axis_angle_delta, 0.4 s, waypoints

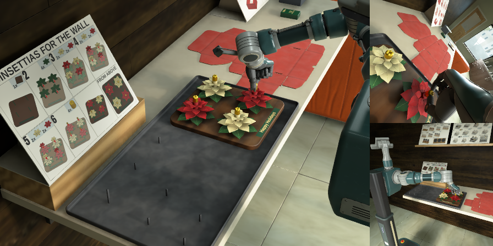R 471 -501 89, -14 -2 -99, 13 -99 0, 4, tips 18 33 107, 18 59 108, 7 45 63, -10 43 56, -22 41 51. Base. Camera 32 806 955, 38 -71 -60, -88 -47 -1

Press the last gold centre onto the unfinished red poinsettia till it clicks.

position: -0.1 0.0 -0.4; gripper: 0.0; thumb: 0.1 0.9 -0.5; index: 0.2 -1.0 -0.6; middle: 0.0 0.0 0.0; ring: 0.0 0.0 0.0; little: 0.1 -0.1 0.1
base: 0.0 0.0 0.0
